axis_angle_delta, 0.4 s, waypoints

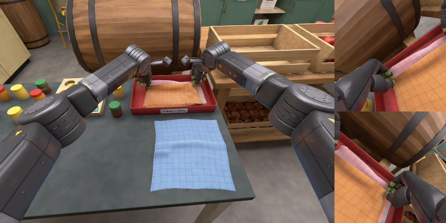R 734 -171 39, -1 2 -100, 100 10 0, 1, tips 16 40 122, 21 55 125, 4 57 124, -13 55 122, -28 56 109. L 724 49 38, 0 -2 -100, -100 -1 0, 0, tips 16 -43 124, 21 -57 126, 3 -53 125, -13 -54 122, -29 -56 110. Base. Head -3 42. Camera 120 -5 511, 68 -4 -73, -5 -100 0

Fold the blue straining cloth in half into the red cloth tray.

right position: 0.0 0.0 0.0; gripper: 2.4; thumb: -0.1 -1.3 0.2; index: 0.0 1.1 0.1; middle: 0.0 0.8 0.1; ring: 0.0 1.1 0.0; little: 0.0 1.2 0.0
left position: 0.0 0.0 0.0; gripper: 2.5; thumb: -0.1 1.6 0.0; index: 0.0 -0.9 -0.1; middle: 0.1 -1.4 0.0; ring: 0.0 -1.2 0.0; little: 0.1 -1.2 -0.1
base: 0.0 0.0 0.0
